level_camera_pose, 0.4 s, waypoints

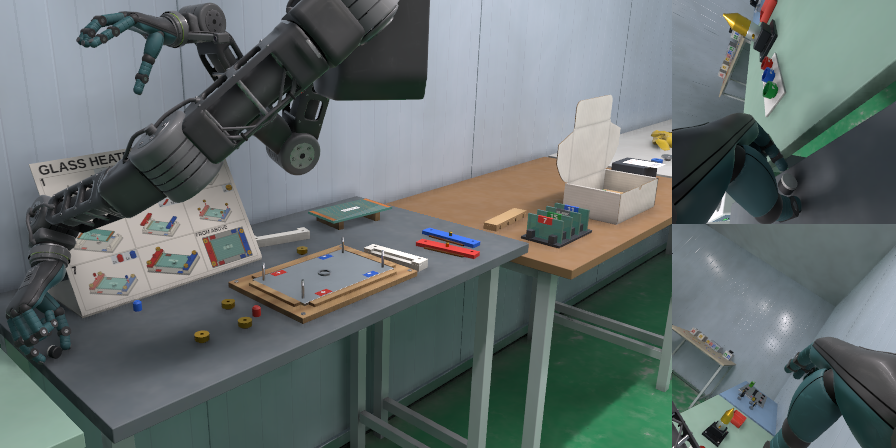R -370 97 1155, -42 70 -57, -40 -71 -58, 96, tips 15 -12 123, 21 106 124, 4 106 125, -13 107 122. L -464 530 967, 41 89 -21, 46 0 89, 20, tips 15 -22 124, 15 -71 125, 6 -43 74, -10 -40 66. Base. Camera 546, 0 31 95, 100 0 0
R407524539458570443460429442096t500500500i500500500m500500500r500500500 L384633492541589479546500589020t500500500i500500500m500500500r500500500 B500500500

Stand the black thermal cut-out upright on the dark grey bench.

L384633492541589479546500589010t500493500i499507500r500500499
